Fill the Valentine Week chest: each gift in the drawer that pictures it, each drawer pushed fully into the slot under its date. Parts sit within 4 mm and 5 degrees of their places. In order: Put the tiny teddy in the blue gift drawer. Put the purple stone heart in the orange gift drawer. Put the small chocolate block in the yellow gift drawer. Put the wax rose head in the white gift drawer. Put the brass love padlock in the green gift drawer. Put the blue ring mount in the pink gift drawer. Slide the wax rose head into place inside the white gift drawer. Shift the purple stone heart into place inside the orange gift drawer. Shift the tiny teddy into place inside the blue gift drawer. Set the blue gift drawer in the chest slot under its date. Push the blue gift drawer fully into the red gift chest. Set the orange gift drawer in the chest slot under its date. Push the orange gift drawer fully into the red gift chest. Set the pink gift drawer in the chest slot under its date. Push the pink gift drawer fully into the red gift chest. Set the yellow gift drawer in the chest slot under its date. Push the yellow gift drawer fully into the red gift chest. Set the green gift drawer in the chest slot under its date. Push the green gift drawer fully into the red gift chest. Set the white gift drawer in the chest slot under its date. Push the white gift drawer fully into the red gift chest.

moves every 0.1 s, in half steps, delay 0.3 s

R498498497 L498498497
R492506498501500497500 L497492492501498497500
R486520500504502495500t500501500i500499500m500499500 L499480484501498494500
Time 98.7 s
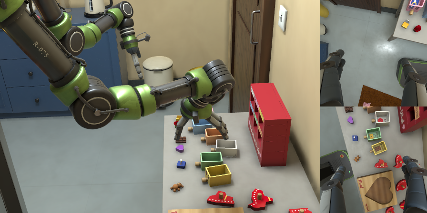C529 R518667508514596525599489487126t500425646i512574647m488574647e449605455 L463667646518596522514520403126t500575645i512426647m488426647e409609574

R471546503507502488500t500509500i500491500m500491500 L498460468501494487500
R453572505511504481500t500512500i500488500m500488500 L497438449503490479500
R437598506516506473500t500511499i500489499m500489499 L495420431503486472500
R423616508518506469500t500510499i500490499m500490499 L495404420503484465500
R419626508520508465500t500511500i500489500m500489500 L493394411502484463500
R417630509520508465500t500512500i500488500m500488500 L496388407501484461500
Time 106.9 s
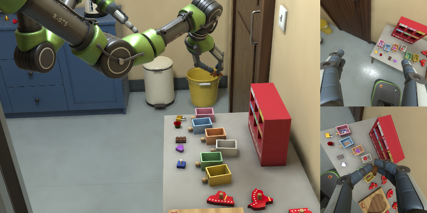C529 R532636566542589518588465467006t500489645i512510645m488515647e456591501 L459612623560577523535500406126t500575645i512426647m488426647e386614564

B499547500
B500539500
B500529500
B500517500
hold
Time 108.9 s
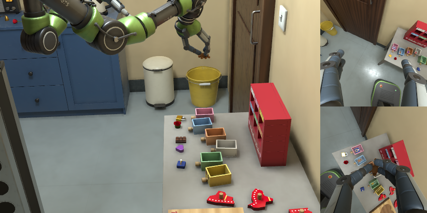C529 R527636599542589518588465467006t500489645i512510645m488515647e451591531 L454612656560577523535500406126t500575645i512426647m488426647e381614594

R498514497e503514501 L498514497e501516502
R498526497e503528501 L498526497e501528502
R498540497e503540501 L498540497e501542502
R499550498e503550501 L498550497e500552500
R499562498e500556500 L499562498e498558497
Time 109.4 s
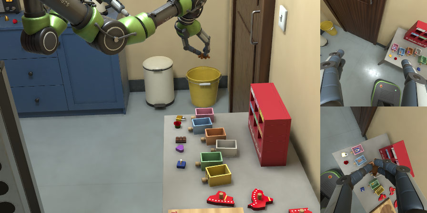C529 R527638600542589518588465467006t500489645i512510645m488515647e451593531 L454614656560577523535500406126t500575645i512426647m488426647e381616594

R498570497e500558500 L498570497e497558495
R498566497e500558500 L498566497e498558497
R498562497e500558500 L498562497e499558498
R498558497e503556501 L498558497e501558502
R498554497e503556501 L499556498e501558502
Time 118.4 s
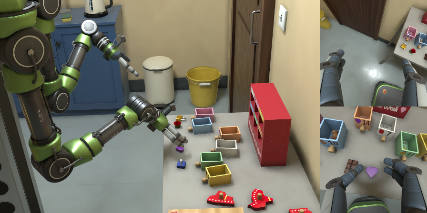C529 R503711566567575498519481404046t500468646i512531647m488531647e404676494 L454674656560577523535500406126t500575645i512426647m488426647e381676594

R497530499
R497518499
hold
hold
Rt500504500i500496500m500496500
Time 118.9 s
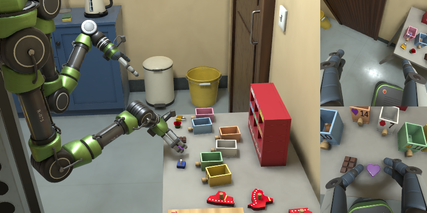C529 R503718567566575496516481403046t500468646i512531647m488531647e404676494 L454674656560577523535500406126t500575645i512426647m488426647e381676594

Rt500505500i500495500m500495500
R499502498t500505500i500495500m500495500
R499502498t500505500i500495500m500495500
Rt500502500i500499500m500499500
Rt500504499i500498499m500498499
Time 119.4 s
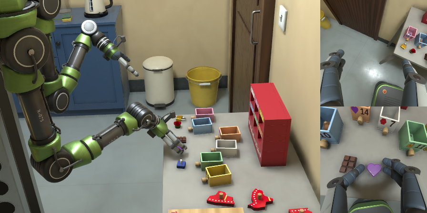C529 R503719567566575496516481403037t500472646i512527646m488527647e404676494 L454674656560577523535500406126t500575645i512426647m488426647e381676594

Ri500498499m500497499
Ri500498500
Rm500498500
hold
Rt500502500
Ri500499500
Rm500497500
Rt500502500
hold
R499498498t500503499i500499500
R499486498m500497499
R501470497
R507440500t500502500m500496499
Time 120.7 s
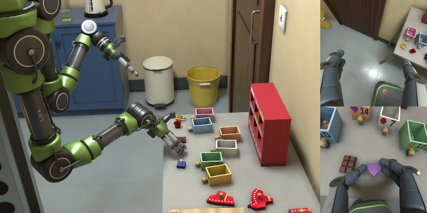C529 R503719567566575496516481403030t500476645i512522646m488524647e404676494 L454674656560577523535500406126t500575645i512426647m488426647e381676594

R521418506
R554422519
R591442536500498500500
R620468547
R633484551500496500500
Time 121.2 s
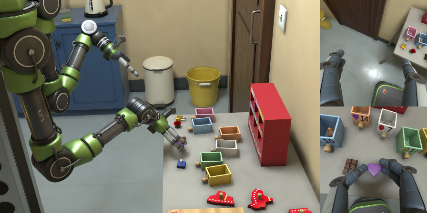C529 R504710567566575496516481403029t500476645i512521646m488524647e407676497 L454674656560577523535500406126t500575645i512426647m488426647e381676594

R630494548502496499500
R617498542502496499500
R588504531
R557510520
hold
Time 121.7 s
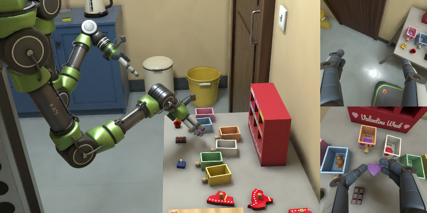C529 R527705576566575497517481403029t500476645i512521646m488524647e426671510 L454674656560577523535500406126t500575645i512426647m488426647e381676594

R509506503
hold
hold
hold
R504492499
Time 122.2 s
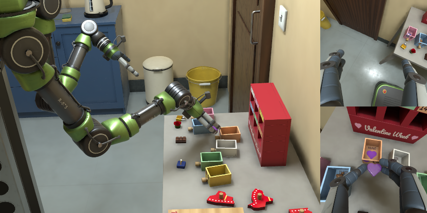C529 R537707580566575498518481404029t500476645i512521646m488524647e432668514 L454674656560577523535500406126t500575645i512426647m488426647e381676594

R511488502
R532486505500498500500
R550490507
R568494508
R570500508
R555506507
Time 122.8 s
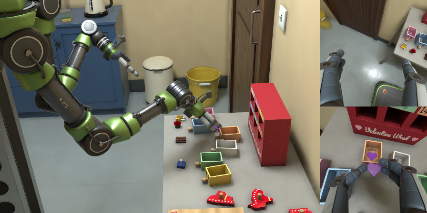C529 R539706580567575498519481404029t500476645i512521646m488524647e436667515 L454674656560577523535500406126t500575645i512426647m488426647e381676594

R534510504
R516508502
R504504499
hold
hold
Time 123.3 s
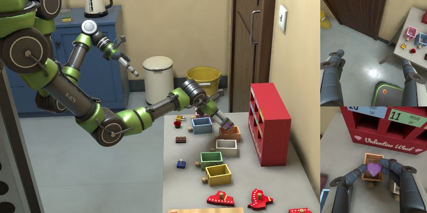C529 R550707582566575498519481404029t500476645i512521646m488524647e444662519 L454674656560577523535500406126t500575645i512426647m488426647e381676594

hold
R499502498
R501506497500502500500m500497499
Rt500501500m500499500
Rt500499500i500501500m500501500
Rt500498500i500503500m500502500
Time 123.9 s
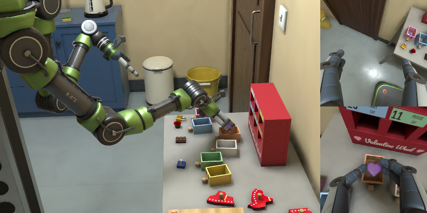C529 R551708582566575498519481404029t500476645i512521646m488524647e444662519 L454674656560577523535500406126t500575645i512426647m488426647e381676594

Rt500496500i500504500m500503500
Ri500504500m500503500
Rt500497500m500502500
Rt500497500i500501500
hold
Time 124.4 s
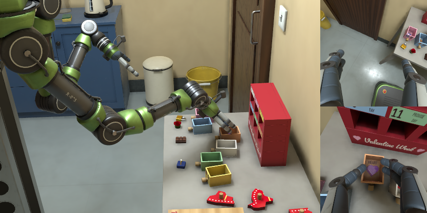C529 R551708582566575498518481404035t500474645i512525646m488527647e444662519 L454674656560577523535500406126t500575645i512426647m488426647e381676594

hold
Ri500501500
hold
Ri500502500
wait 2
R492490498
R482482498
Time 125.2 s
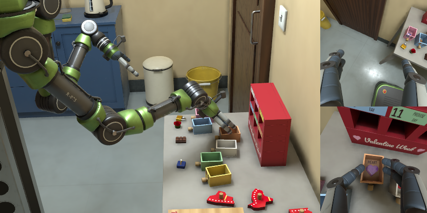C529 R551708582566575498518481404039t500471645i512527646m488528647e444662519 L454674656560577523535500406126t500575645i512426647m488426647e381676594

R456480498
R428482497500502500500
R398490498500504500500
R379494499
R366496498500506500500
R362498498
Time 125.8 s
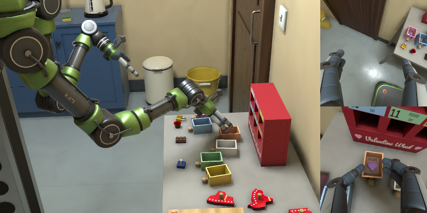C529 R544706582566575498518481403040t500471645i512528646m488528647e437666517 L454674656560577523535500406126t500575645i512426647m488426647e381676594

R361498496500506500500
R364502497
R381510498500504500500
R402520498
R436524497
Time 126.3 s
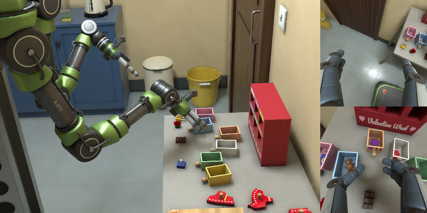C529 R519705582566575496515481403040t500471645i512528646m488528647e419673509 L454674656560577523535500406126t500575645i512426647m488426647e381676594

R465526497500502500500
hold
R494512499
R497504499
hold
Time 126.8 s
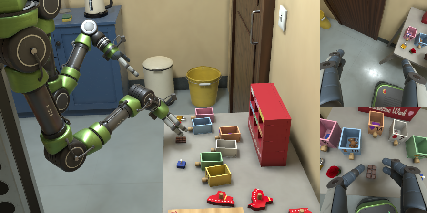C529 R504709582566575494513481403040t500471645i512528646m488528647e412675504 L454674656560577523535500406126t500575645i512426647m488426647e381676594

hold
R499510498
R500522500
R500536500498500501500
R500542500
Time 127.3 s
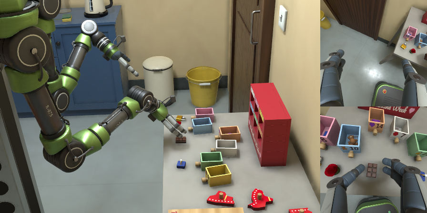C529 R504710582566575494513481403040t500471645i512528646m488528647e412675504 L454674656560577523535500406126t500575645i512426647m488426647e381676594

R500538500
R500530500
R497518499
hold
hold
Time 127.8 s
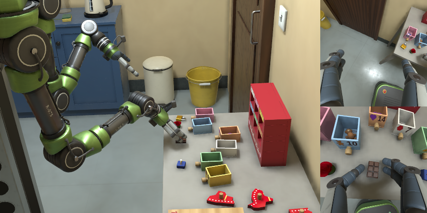C529 R504717582566575494513480403040t500471645i512528646m488528647e412675504 L454674656560577523535500406126t500575645i512426647m488426647e381676594

Rt500504500i500496500m500495500
hold
Rt500504500i500496500m500495500
R501500497t500504500i500496500m500495500
Rt500504500i500496500m500495500
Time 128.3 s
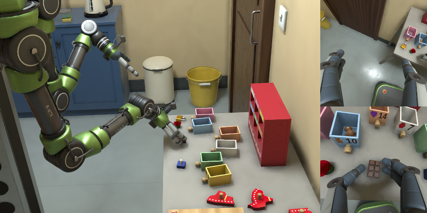C529 R504719582566575494513480403034t500474645i512525646m488525647e412675504 L454674656560577523535500406126t500575645i512426647m488426647e381676594

Rt500504500i500496500
Rt500502500i500499500m500498499
Rt500504498i500498499m500496498
Rt500503499
Rm500496499
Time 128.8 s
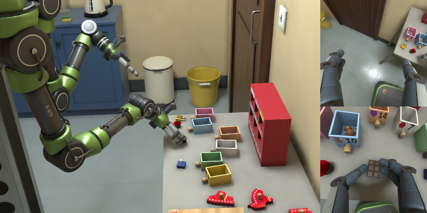C529 R504719582566575494513480403025t500478645i512520646m488520647e412675504 L454674656560577523535500406126t500575645i512426647m488426647e381676594

hold
hold
R497486499
R499470498
R501442494
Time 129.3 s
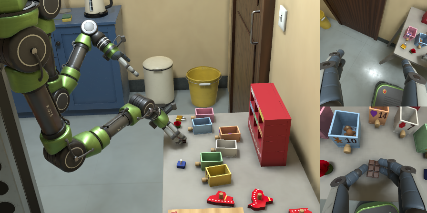C529 R504719582566575494513480403024t500479645i512519645m488520646e412675504 L454674656560577523535500406126t500575645i512426647m488426647e381676594

R506422484500498500500
R523424451500494500500
R538442417500490500500
R552466386500488500500
R559482372499488498500
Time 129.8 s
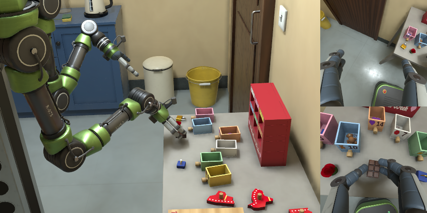C529 R505709580566575494514480403024t500479645i512519645m488520646e412675503 L454674656560577523535500406126t500575645i512426647m488426647e381676594

R560492366501486497500
R561496364499486498500
R562496365500486500500
R563498364500486500500
R563498364500486500500
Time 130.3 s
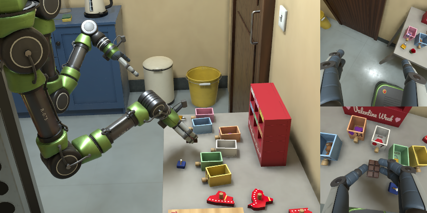C529 R516705557566575500522480405024t500479645i512519645m488520646e410676497 L454674656560577523535500406126t500575645i512426647m488426647e381676594

R562498365500486500500
R557500373500486500500
R551500389499488498500
R537506418
R522512447
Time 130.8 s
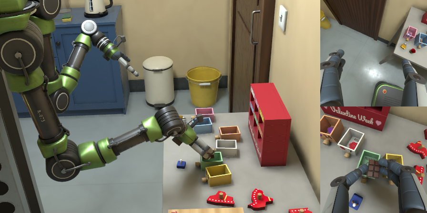C529 R528705532566575507532481407024t500479645i512519645m488520646e414675495 L454674656560577523535500406126t500575645i512426647m488426647e381676594

R510512472500498500500
hold
hold
hold
hold
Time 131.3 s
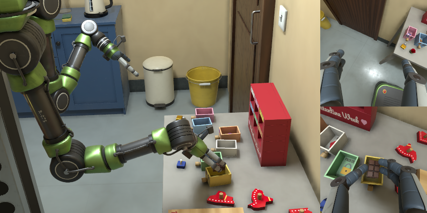C529 R533707521566575509535481409024t500479645i512519645m488520646e417675493 L454674656560577523535500406126t500575645i512426647m488426647e381676594

R500504500
R500508500m500497500
R500510500t500501500m500499500
Rt500499500i500501500m500501500
Rt500498500i500502500m500502499
hold
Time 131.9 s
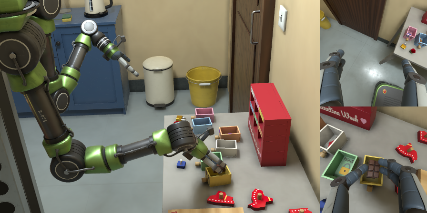C529 R533708521566575509535481408024t500479645i512519645m488520647e417675493 L454674656560577523535500406126t500575645i512426647m488426647e381676594

Rm500501500
Rt500499500i500501500m500502500
hold
Rm500501500
hold
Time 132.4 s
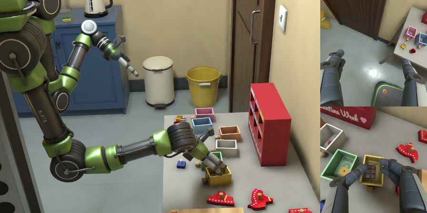C529 R533708521566575509535481408028t500477645i512521645m488523646e417675493 L454674656560577523535500406126t500575645i512426647m488426647e381676594

hold
R498488501501502502500
R495480503502502506500
R494474509504502517500i500501500
R493476514507504529500t500495500i500506501m500505500
R493480522509504539500t500486500i500515501m500513500
R492484524509504547500t500479500i500522501m500521500
R491486526510504548500t500475500i500526500m500525500
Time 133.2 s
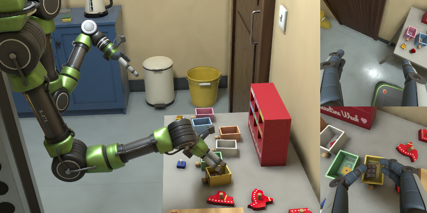C529 R532706522560579510535485408031t500475645i512523646m488524646e420674494 L454674656560577523535500406126t500575645i512426647m488426647e381676594

R489488527512506550500t500473500i500527500m500527500
R489488527512506550500t500476501i500526500m500523500
R489486527513506552500t500481501i500519500m500521500
R489486527513506552500t500489500i500513499m500514499
R489488527514504550500t500492499i500507499
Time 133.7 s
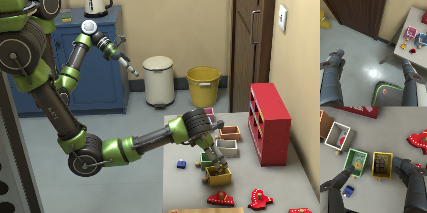C529 R530704527534593515534503406104t500439646i512560647m488560647e433671495 L454674656560577523535500406126t500575645i512426647m488426647e381676594

R489490524512504547500
R490492521510504541500
R493496514508504531500m500501500
R495500511506502520500
R496502505505502511500
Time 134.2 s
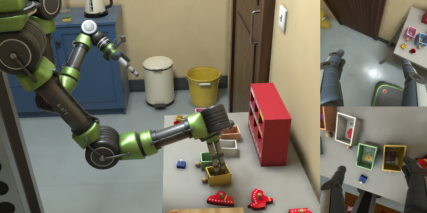C529 R528702532503598522527520406126t500425645i512574646m488573646e446665496 L454674656560577523535500406126t500575645i512426647m488426647e381676594

hold
hold
R499500498500500500500
hold
hold
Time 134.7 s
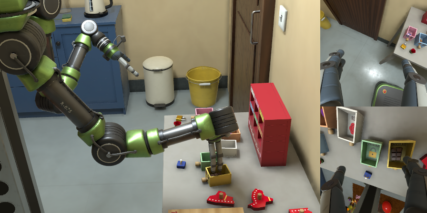C529 R527702534494597525524526406126t500425645i512574646m488574646e449663496 L454674656560577523535500406126t500575645i512426647m488426647e381676594

R499500510500498500500
R502502521
R502504528500496500500
R502508525
R502518518
R501530509
R498538504
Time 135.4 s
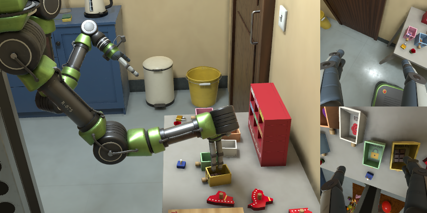C529 R528703536494597525525526407126t500425645i512574646m488574646e450663497 L454674656560577523535500406126t500575645i512426647m488426647e381676594

R498538501
R497532499
R497524499
R501514497500508500500
R502506496500516500500
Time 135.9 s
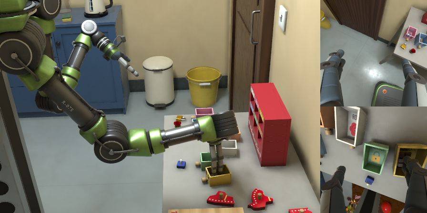C529 R528709538493597525525526407126t500425645i512574646m488574646e450663498 L454674656560577523535500406126t500575645i512426647m488426647e381676594

R502502496500518500500
R502502496
R506502498500510500500
R511502498500512500500
R516502499500514500500i500501501m500499501
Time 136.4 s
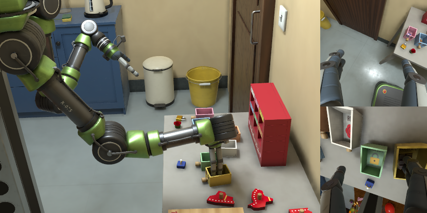C529 R528711538495597525519525405126t500425645i512574646m488574646e449663498 L454674656560577523535500406126t500575645i512426647m488426647e381676594

R518500498503514501500
R513494498503510501500
R508486497
R502474499i500498500
R499460498
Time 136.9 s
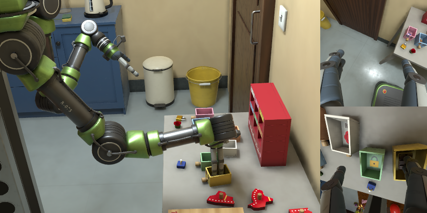C529 R531711538497597525511525404126t500425645i512575647m488575647e449663497 L454674656560577523535500406126t500575645i512426647m488426647e381676594

R499456498
R499460498
R497470492
R493480483i500501500
R491486475
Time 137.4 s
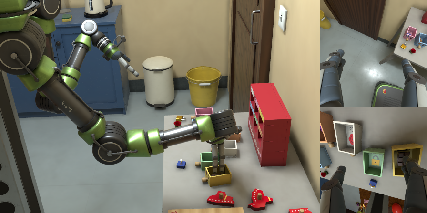C529 R532705538497597525510526404126t500425645i512573647m488574647e449663497 L454674656560577523535500406126t500575645i512426647m488426647e381676594

R488490472
R490494478
hold
hold
hold
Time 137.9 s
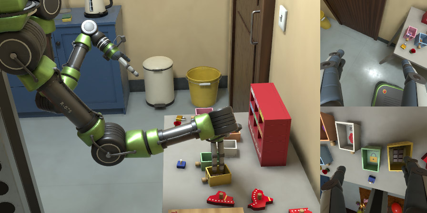C529 R530702534497597526510526404126t500425645i512574647m488574647e448664496 L454674656560577523535500406126t500575645i512426647m488426647e381676594

hold
R493496512498500497500
R486492526496496491500t500505500i500495500m500496500
R474494558493492483500t500512500i500488500m500488500
R464498586489488473500t500512500
R453502613487484466500t500511500i500490499m500491499
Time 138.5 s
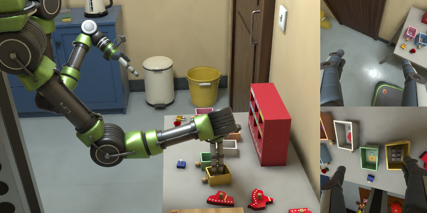C529 R530702534499597525511525404126t500426646i512573647m488572647e447664496 L454674656560577523535500406126t500575645i512426647m488426647e381676594

R445504630485482462500t500511500i500490499m500490499
R442504640485480459500t500511500i500489500m500490500
R438506642486480457500t500511500i500488500m500489500
R438508642487480456500t500511500i500488500m500488500
R438508642489480454500t500511500i500488500m500489500
